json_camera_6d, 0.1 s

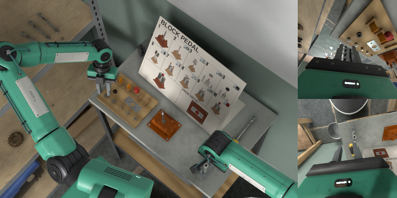R 225 226 1714, 7 40 91, -75 -58 31, 35. L -179 -31 1988, 0 71 71, 98 14 -14, 27. Base. Camera 1857, -7 -40 -91
{"right": {"position": [0.225, 0.226, 1.714], "rotation": [-0.655, 0.707, -0.266, -0.753, -0.581, 0.310], "gripper": 0.035}, "left": {"position": [-0.179, -0.031, 1.988], "rotation": [0.199, -0.691, 0.695, 0.980, 0.141, -0.141], "gripper": 0.027}, "base": [0.000, 0.000, 0.000]}

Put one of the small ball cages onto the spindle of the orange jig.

{"right": {"position": [0.225, 0.226, 1.714], "rotation": [-0.655, 0.707, -0.266, -0.753, -0.581, 0.310], "gripper": 0.035}, "left": {"position": [-0.178, -0.029, 1.993], "rotation": [0.199, -0.691, 0.695, 0.980, 0.141, -0.141], "gripper": 0.027}, "base": [0.000, 0.000, 0.000]}
